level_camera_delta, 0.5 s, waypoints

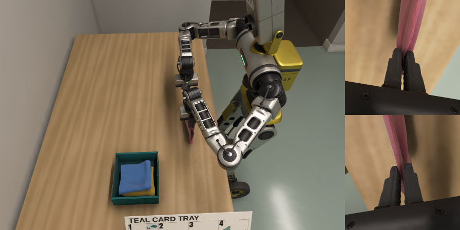R 72 991 915, 3 100 1, -100 3 -8, 7. L 89 990 709, 3 100 0, 100 -3 8, 5. Base. Camera 1128, 0 79 61, 100 0 0

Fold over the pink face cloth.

R463530499500500487498 L463531498500500487499 B500500500
